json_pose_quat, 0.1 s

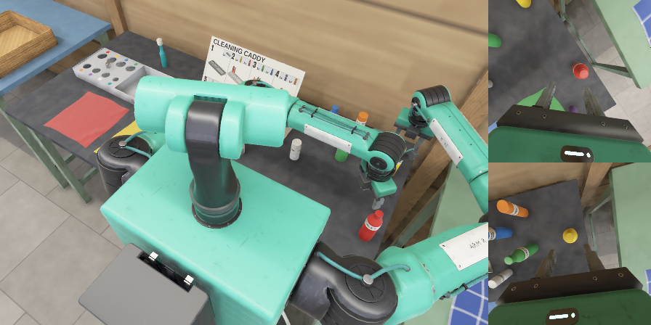R 730 -255 207, 23 -1 -97, -4 -100 0, 56. L 466 -227 205, 10 -11 -99, -73 -69 0, 56. Base. Camera -149 -181 1008, 52 32 -79, 53 -85 0
{"right": {"position": [0.730, -0.255, 0.207], "rotation": [0.005, 0.993, -0.022, 0.114], "gripper": 0.056}, "left": {"position": [0.466, -0.227, 0.205], "rotation": [0.031, 0.915, -0.396, 0.068], "gripper": 0.056}, "base": [0.000, 0.000, 0.000]}

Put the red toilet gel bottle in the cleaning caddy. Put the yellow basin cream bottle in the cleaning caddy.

{"right": {"position": [0.754, -0.262, 0.198], "rotation": [0.003, 0.992, -0.023, 0.124]}, "left": {"position": [0.466, -0.264, 0.197], "rotation": [0.033, 0.904, -0.419, 0.076]}}
